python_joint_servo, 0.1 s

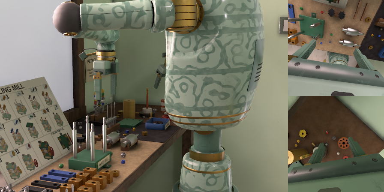R joints 3 95 -38 105 56 -42 -93, 376 -578 144, 42 -26 -87, -53 -85 0, 68. L joints 92 35 -102 124 109 -96 120, 346 118 220, 1 1 -100, 2 -100 -1, 110. Torso joints 411. Base. Camera -319 1424 491, 36 -91 -19, -93 -37 1
right.servo_j([0.051, 1.657, -0.670, 1.833, 0.981, -0.731, -1.620])
right.gripper.move(0.068)
left.servo_j([1.597, 0.618, -1.785, 2.171, 1.907, -1.681, 2.099])
left.gripper.move(0.110)
torso.move(0.411)
base.move(0.000, 0.000, 0.000)

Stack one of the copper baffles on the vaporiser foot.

right.servo_j([0.025, 1.596, -0.700, 1.731, 0.916, -0.645, -1.663])
